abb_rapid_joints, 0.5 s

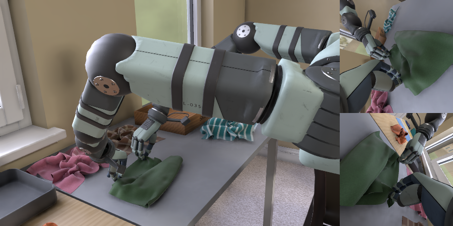R joints 102 9 31 65 -8 -27 -82, 606 -27 771, 14 2 -99, 19 98 5, 0, tips 13 37 102, 17 48 105, 4 47 104, -11 44 102. L joints 108 24 27 80 -9 -21 -96, 587 123 774, 23 -2 -97, -17 98 -6, 0, tips 12 -40 102, 18 -49 106, 3 -45 104, -11 -42 102. Torso joints 646. Base. Camera 13 657 1223, 55 -77 -33, -82 -57 -4
T_ROB_R: MoveAbsJ [102.5,9.0,31.0,65.5,-7.6,-26.6,-82.3], vmax, fine, tool0;
T_ROB_R: g_MoveTo 0.0;
T_ROB_R: Set_thumb [12.9,37.4,101.8];
T_ROB_R: Set_index [16.6,48.3,104.5];
T_ROB_R: Set_middle [4.0,46.9,103.8];
T_ROB_R: Set_ring [-10.6,44.3,102.4];
T_ROB_L: MoveAbsJ [108.5,23.6,26.9,80.3,-9.1,-21.5,-96.3], vmax, fine, tool0;
T_ROB_L: g_MoveTo 0.0;
T_ROB_L: Set_thumb [11.8,-40.1,102.1];
T_ROB_L: Set_index [17.9,-49.0,105.8];
T_ROB_L: Set_middle [3.2,-45.0,104.1];
T_ROB_L: Set_ring [-10.7,-41.8,102.2];
Set_torso [645.5];
Set_base [0.0,0.0,0.0];

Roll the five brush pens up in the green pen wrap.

T_ROB_R: MoveAbsJ [107.7,10.5,28.9,74.4,-9.4,-20.8,-86.9], vmax, fine, tool0;
T_ROB_R: Set_thumb [15.3,52.0,95.0];
T_ROB_R: Set_index [17.4,37.0,100.1];
T_ROB_R: Set_middle [4.1,42.7,101.9];
T_ROB_R: Set_ring [-10.6,44.2,102.4];
T_ROB_L: MoveAbsJ [112.1,24.5,26.0,85.4,-8.6,-18.9,-96.7], vmax, fine, tool0;
T_ROB_L: Set_thumb [13.8,-43.8,100.9];
T_ROB_L: Set_index [17.2,-41.3,102.8];
T_ROB_L: Set_middle [3.7,-44.4,103.8];
